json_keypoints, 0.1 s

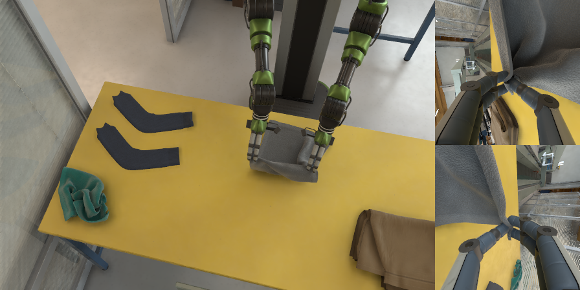R 704 -113 932, 90 0 -45, 45 0 90, 0, tips 0 -6 145, 12 9 147, -12 9 147. L 686 111 900, 88 -15 -45, -44 8 -89, 0, tips 0 9 145, 12 -6 147, -12 -4 147. Base. Camera 1405 -36 2328, -45 -14 -88, -23 97 -3
{"right": {"points": [596.6, -112.8, 985.2, 699.6, -112.9, 922.7, 708.5, -113.0, 940.6], "thumb": [0.0, -5.6, 145.4], "index": [11.5, 9.0, 147.1], "middle": [-11.5, 8.9, 147.2]}, "left": {"points": [580.2, 129.6, 953.7, 681.2, 111.9, 890.6, 690.1, 110.3, 908.5], "thumb": [0.0, 8.8, 145.3], "index": [11.5, -5.6, 146.8], "middle": [-11.5, -3.7, 146.7]}, "base": [0.0, 0.0, 0.000]}

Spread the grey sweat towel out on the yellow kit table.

{"right": {"points": [606.0, -112.9, 979.2, 707.7, -113.2, 914.7, 717.0, -113.2, 932.4], "thumb": [0.0, 11.4, 137.4], "index": [11.5, -5.0, 141.1], "middle": [-11.5, -6.1, 141.2]}, "left": {"points": [588.2, 129.5, 947.0, 688.4, 112.0, 882.6, 697.5, 110.3, 900.3], "thumb": [0.0, -24.7, 122.8], "index": [11.5, 21.2, 130.9], "middle": [-11.5, 23.2, 130.7]}}
